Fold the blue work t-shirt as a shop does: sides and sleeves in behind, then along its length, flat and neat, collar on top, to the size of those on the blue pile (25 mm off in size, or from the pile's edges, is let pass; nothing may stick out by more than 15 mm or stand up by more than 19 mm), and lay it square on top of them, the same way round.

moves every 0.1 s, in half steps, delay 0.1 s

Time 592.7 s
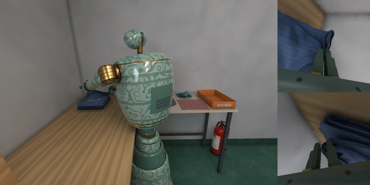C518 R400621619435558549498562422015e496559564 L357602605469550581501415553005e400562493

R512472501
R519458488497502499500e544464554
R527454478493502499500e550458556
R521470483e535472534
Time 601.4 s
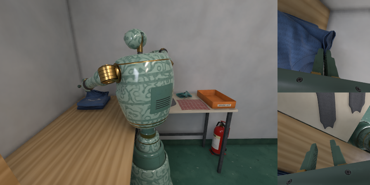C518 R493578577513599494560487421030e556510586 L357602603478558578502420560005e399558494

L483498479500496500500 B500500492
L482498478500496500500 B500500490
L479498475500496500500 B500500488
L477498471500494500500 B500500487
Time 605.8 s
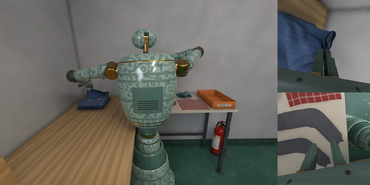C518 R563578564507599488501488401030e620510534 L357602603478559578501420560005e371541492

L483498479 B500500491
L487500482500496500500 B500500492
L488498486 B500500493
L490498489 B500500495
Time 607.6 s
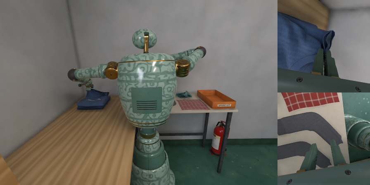C518 R566578562507599488498488401030e622510530 L356603606477562575501423564005e373541497

L493520526483500502500
L495522525481498503500
L495522522481498503500
L495524521481498503500
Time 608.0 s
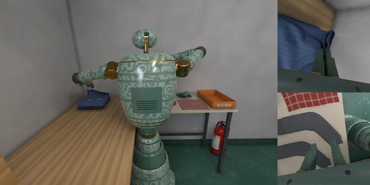C518 R566578562507599488498488401030e622510530 L355607612476571566502432574005e376549505

L494526519481498503500
L494528519481496503500
L495526513484498503500
L496522511486498503500
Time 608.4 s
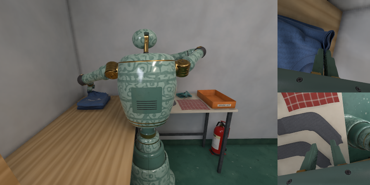C518 R566578562507599488498488401030e622510530 L354613616474579556502443582005e381554515

L496514506490498503500
L499510503494498501500
hold
L500500500498500501500
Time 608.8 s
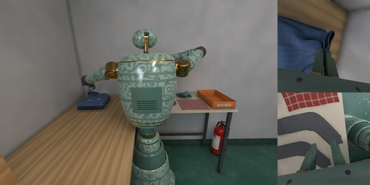C518 R566578562507599488498488401030e622510530 L354616618472582549503449586005e385556521

hold
hold
hold
L499502498497500499500
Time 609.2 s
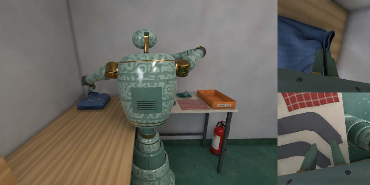C518 R566578562507599488498488401030e622510530 L354617618472583549503450586005e385556522

L496512504492498502500
L495522512486498503500
L497524513487498504500
L498518510493498504510
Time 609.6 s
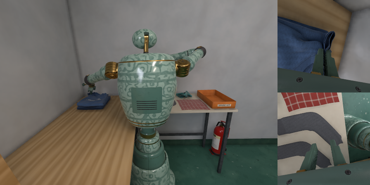C518 R566578562507599488498488401030e622510530 L353620620471585543503456590005e389557527

L498510505500498504509
L498506505504498503511
L501504515507500501500
L501502524511500499500
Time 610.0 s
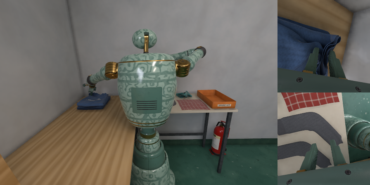C518 R566578562507599488498488401030e622510530 L353622622469585543502456590024e392558531

L501502529515500499500
L502502530515500499496
L499500530516500501500
L501498529516500501496
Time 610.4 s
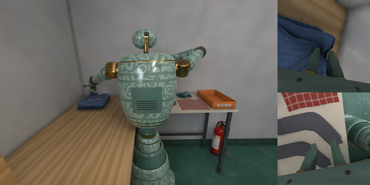C518 R566578562507599488498488401030e622510530 L353623628469580551502447585020e396560534

L501496524513500500500
L500492518513500500500
L503480510
L503466501503500501506
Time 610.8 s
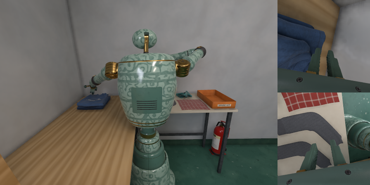C518 R566578562507599488498488401030e622510530 L353622632469575558502439579016e400560537

L511446490494502496500
L519434475486504494510
L523428466479506490500
L523430462476508487510
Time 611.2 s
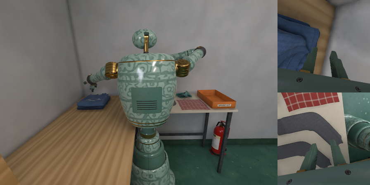C518 R566578562507599488498488401030e622510530 L356610630472579554502444583030e392557531

L523430460474510484500
L522436463477508485500
L516458474484506490500
L508482489493502495500
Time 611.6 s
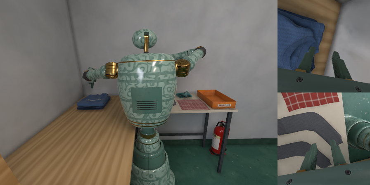C518 R566578562507599488498488401030e622510530 L360597622482589542503458591040e387548528

L501498497
hold
hold
hold
L505482491495500503509
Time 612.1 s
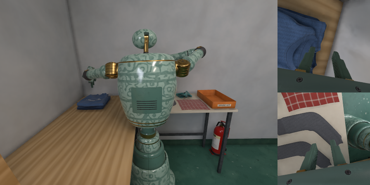C518 R566578562507599488498488401030e622510530 L360596622484590541502459591040e387547528

L510464479489498505529
L520440463482496509500
L529426450475496512517
L532420442470496512500
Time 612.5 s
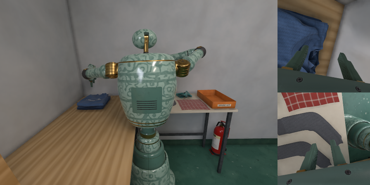C518 R566578562507599488498488401030e622510530 L362590618480592534503466594069e385543527

L533422437472496511514
L536426433474498511500e488450484
L537432430476498510505e488448479
L532448442481498507500e491456482
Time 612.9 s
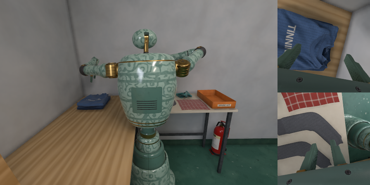C518 R566578562507599488498488401030e622510530 L369573606470594516503484599100e382534524

L522466458487498504500e495466489
L512482479492500502500
L503494492496500500500
hold
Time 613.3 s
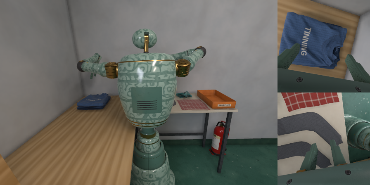C518 R566578562507599488498488401030e622510530 L373565596466594507503494600105e381527521

hold
L504502503499504498500
L505508506497510499493
L508518512497516499500
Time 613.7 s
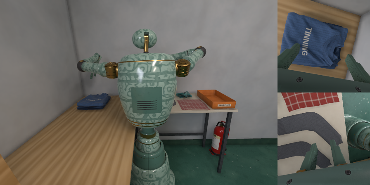C518 R566578562507599488498488401030e622510530 L373565597466594506504495600105e381527521

L512526514497522499494
L516532519497530499500
L518536522496536500493
L519538524496536500500
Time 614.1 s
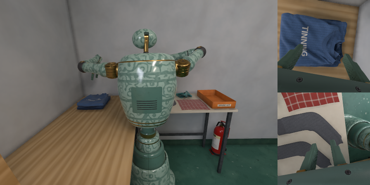C518 R566578562507599488498488401030e622510530 L376570600468594509519497598092e382528523

L519538524495536498493
L519538524496536497500
L519538524497536499493
L518536522496536500500
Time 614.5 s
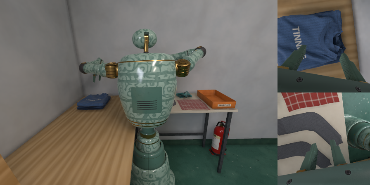C518 R566578562507599488498488401030e622510530 L380579605472595513544501590078e383531525

L520536523495536498493
L520536523495538498500
L520534523496538500494
L520532523498536501500
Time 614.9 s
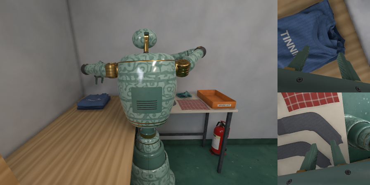C518 R566578562507599488498488401030e622510530 L384587610477596516566503575064e385534528

L522530522498536501495
L520528522497536504500
L521528521497536504494
L522528522499536503500
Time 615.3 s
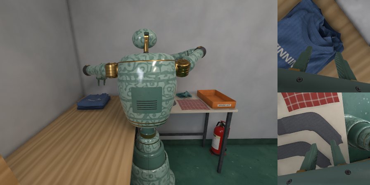C518 R566578562507599488498488401030e622510530 L388594615480596520584506555053e388537531

L522528522498536501494
L520530523496538502500
L520534522497538504495
L521540521499536503500
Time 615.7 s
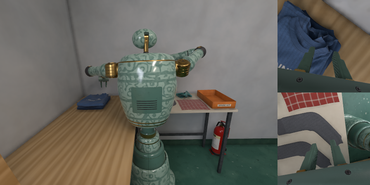C518 R566578562507599488498488401030e622510530 L393600620485596523595508530041e391540535

L520544519498534501497
L515548517499528503500
L512550514501520502500
L508542507503512501500
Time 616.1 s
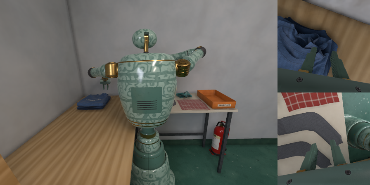C518 R566578562507599488498488401030e622510530 L397609624489596524599510506033e395544538

L504528504503508501500
hold
L501502502500502500500
hold
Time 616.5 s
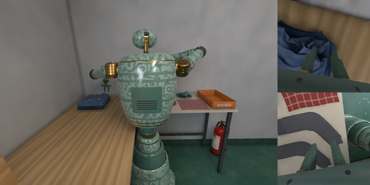C518 R566578562507599488498488401030e622510530 L398616625490596526599510500033e397547539

hold
L489502501503498501500
L476506505505498502497
L468512511506498504500
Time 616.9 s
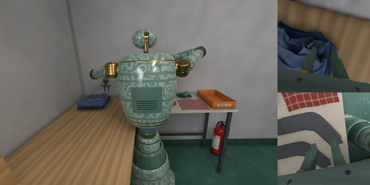C518 R566578562507599488498488401030e622510530 L398616625490596527599511500033e397548539

L465520515508500507500
L470530515508498507500
L475536512507498505497
L486536512506498504500
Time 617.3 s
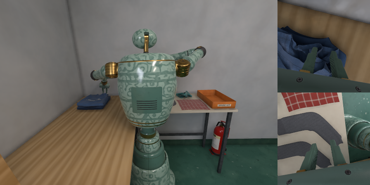C518 R566578562507599488498488401030e622510530 L391621628486594531599514501030e399550540

L493530508504498504500
L497516504
hold
hold
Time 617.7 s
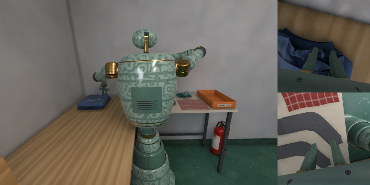C518 R566578562507599488498488401030e622510530 L389627630484593534599516503027e402554542

hold
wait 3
L502500499500500500495
L504500498500500500490
hold
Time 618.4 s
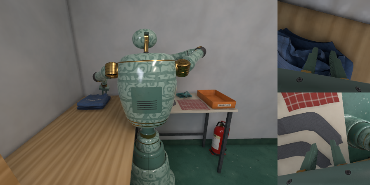C518 R566578562507599488498488401030e622510530 L389627630484593534599516503022e402554542

L502498499500500500495
L502498499
L504498498502500499494
L504498498500500500494
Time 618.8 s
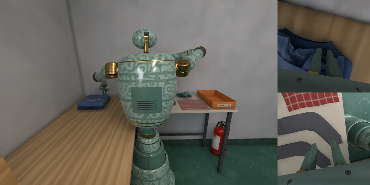C518 R566578562507599488498488401030e622510530 L389627630484593534599516503012e402554542

L503500496500500500500
hold
L501500497
L502498499
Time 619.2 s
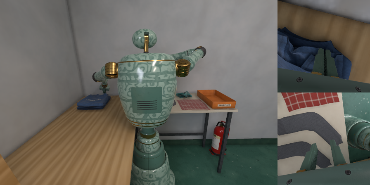C518 R566578562507599488498488401030e622510530 L390627630484593534599516503003e401554541

L504500498
hold
hold
hold
L506498499
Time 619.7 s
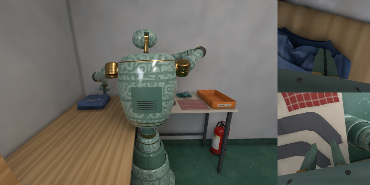C518 R566578562507599488498488401030e622510530 L391627630484593534599516503003e401554541

L513496500
L521496498
L528496497
L530498497499502498500
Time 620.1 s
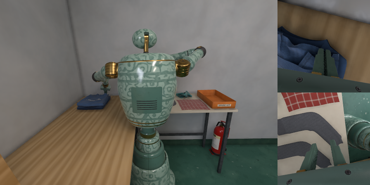C518 R566578562507599488498488401030e622510530 L394627629484593534599516503003e401554541

L530498497498502496500
L525498497497502495500
L517498498
L511498499
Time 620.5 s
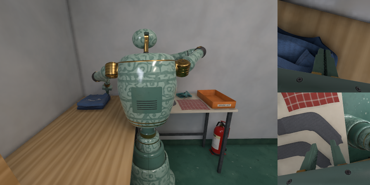C518 R566578562507599488498488401030e622510530 L399626629486593533599514502003e401553541

L504500500499500498500
hold
hold
L504500498500500500509
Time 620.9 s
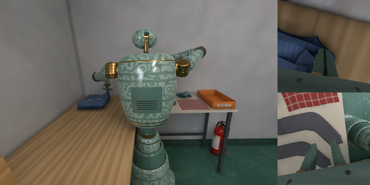C518 R566578562507599488498488401030e622510530 L400626629487594532599513502003e401553541

L510500497500500500511
L517500498
L521498498
L521496498
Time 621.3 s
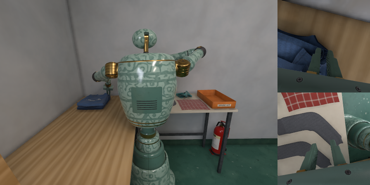C518 R566578562507599488498488401030e622510530 L402627629487594532599513502014e401553541

L517492498500500500504
L510480497
L502466495500500500507
L493460486496502496500
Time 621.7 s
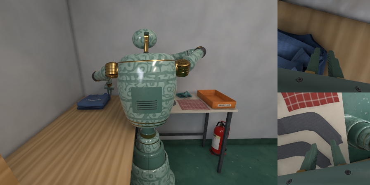C518 R566578562507599488498488401030e622510530 L405624628487594532599513502026e401552541

L485464474491502491507
L480466468488502490500
L478470469489502492500
L488480481493502495500
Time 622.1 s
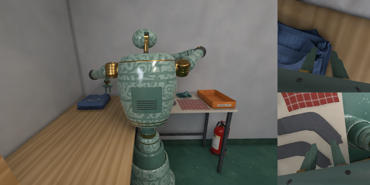C518 R566578562507599488498488401030e622510530 L402617623492596527600508500032e396548538

L496492493
hold
hold
hold
L497506481496502497500
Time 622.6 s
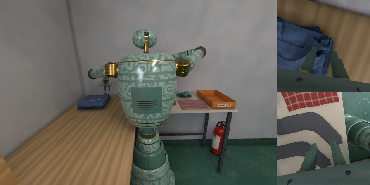C518 R566578562507599488498488401030e622510530 L401615622494597525600507499032e394547537

L495514467495502494497
L493522468494502492500
L496528482496502493500
L496536493497502495500
